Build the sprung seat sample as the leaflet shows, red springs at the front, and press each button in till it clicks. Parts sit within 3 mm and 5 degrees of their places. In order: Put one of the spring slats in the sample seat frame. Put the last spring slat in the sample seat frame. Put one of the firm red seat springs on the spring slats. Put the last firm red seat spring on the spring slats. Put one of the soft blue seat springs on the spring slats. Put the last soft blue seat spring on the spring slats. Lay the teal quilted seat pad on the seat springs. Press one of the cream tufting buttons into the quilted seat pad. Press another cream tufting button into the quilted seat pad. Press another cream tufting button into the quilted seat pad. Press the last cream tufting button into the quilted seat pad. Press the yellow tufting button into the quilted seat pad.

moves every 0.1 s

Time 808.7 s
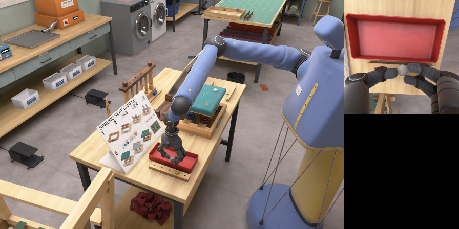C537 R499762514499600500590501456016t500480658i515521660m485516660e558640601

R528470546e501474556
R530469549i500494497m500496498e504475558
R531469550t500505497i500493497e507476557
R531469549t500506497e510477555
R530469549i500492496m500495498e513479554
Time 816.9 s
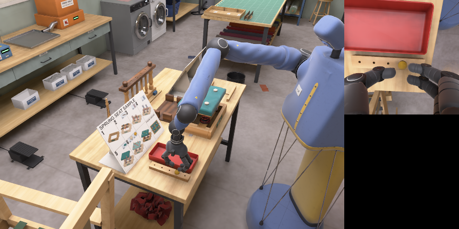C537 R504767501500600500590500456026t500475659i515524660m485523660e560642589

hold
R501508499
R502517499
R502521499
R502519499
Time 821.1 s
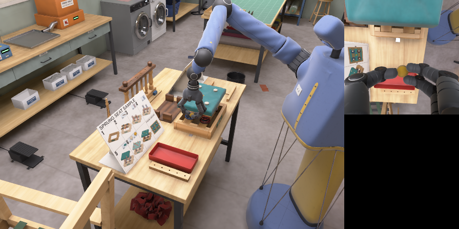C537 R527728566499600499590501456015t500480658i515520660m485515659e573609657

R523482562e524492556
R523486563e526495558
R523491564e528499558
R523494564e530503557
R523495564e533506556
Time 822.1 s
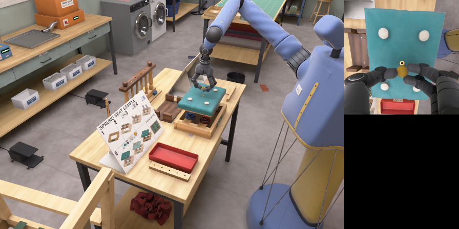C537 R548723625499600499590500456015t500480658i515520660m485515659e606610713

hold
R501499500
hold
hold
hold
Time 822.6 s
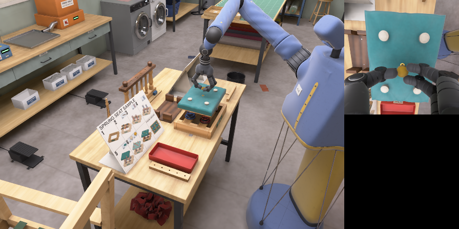C537 R548724626500600500590500456015t500480658i515520660m485515659e606611713

R501506497
R501514496
R500515497
R500511498
R502510499
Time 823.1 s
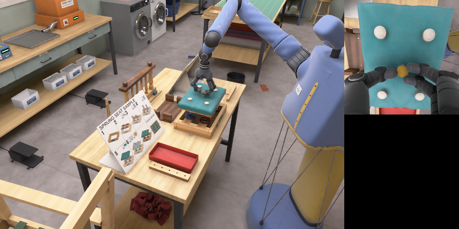C537 R548731625500600500590500456015t500480658i515520660m485515659e603614713

R502509499e498505501
R501508499
R501507499
R502508499
R502507499
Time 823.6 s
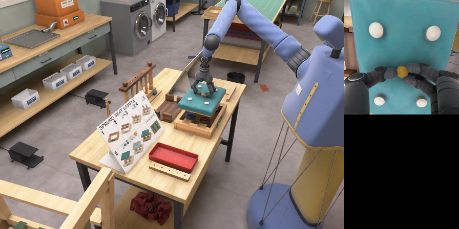C537 R548735625500600500590500456015t500480657i515519659m485514659e602616713

R502506499t500506499
hold
Rt500507498i500494499
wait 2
R501503500
R501500500
R502497499
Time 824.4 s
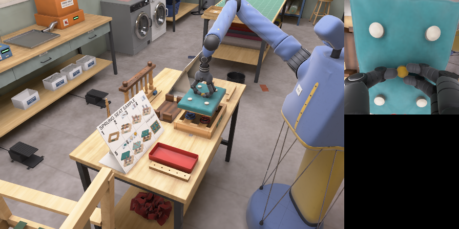C537 R547735625500600500590500456015t500480658i515519659m485515659e602616712

R502494499
hold
hold
hold
hold
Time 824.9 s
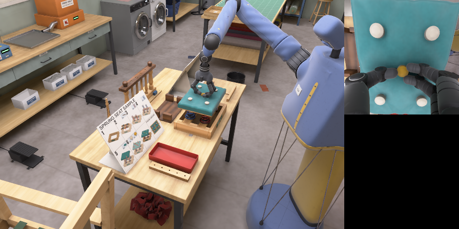C537 R548734625500600500590500456015t500480659i515520661m485515660e602615713

hold
R501498500
R501499500
R501500499
R501500499t500505497i500494497
R501500499t500502499i500498499m500499499
Rt500499500i500501500m500501500
R501500499t500498500i500503500m500503500
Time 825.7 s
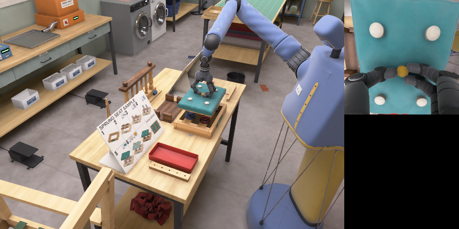C537 R548734625500600500590500456017t500479659i515521660m485516660e602616713

Rt500497500i500504500m500504500
Rt500496500i500505500m500505500
Rt500495500m500508500
Ri500504501m500508501
Rm500507501
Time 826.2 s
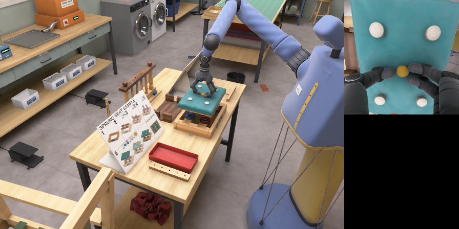C537 R548734625500600500590500456028t500474658i515525660m485523660e602616713

Rm500505501
R502498499t500500501
R502490499t500501501i500502501
R504480498i500500501m500501501e507491501
R514472495t500498502i500502502m500502502e511486502
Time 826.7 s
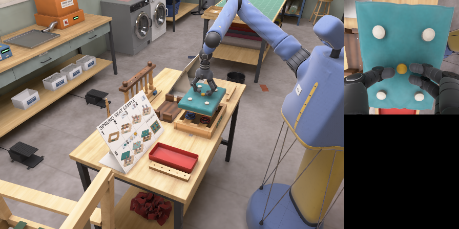C537 R549729625500600500590500456030t500474659i515526661m485527661e603614713

R525468490t500491506i500509506m500508506e514485503
R535464487t500485508i500513508m500512508e517484504
R542461485i500512506m500511506e519483504
R545462484i500507503m500507503e519482503
R543467484t500497501m500503501e518483501
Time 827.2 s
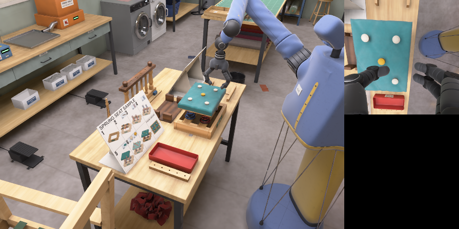C537 R569710617499600500590501456058t500459667i515540669m485540669e613603714

R527476489t500498501e514485499
R509484495t500499499e511487498
R501484498t500500499e513485497
R501483499t500500499e512488499
R502488499e507495501
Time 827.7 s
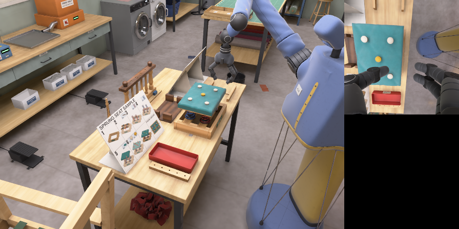C537 R574700616500600500590500456060t500458667i515540669m485540669e621594712

hold
R501499499
hold
hold
hold
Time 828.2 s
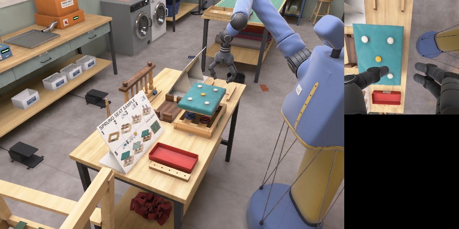C537 R574700616500600500590500456060t500458667i515540669m485540669e621593712

hold
hold
hold
hold
hold
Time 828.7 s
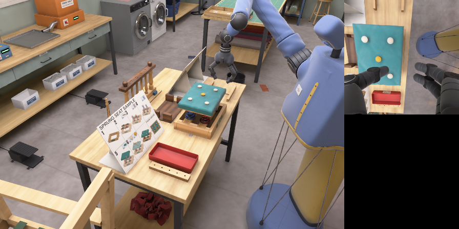C537 R574700616500600500590500456060t500458667i515540669m485540669e621593712

done
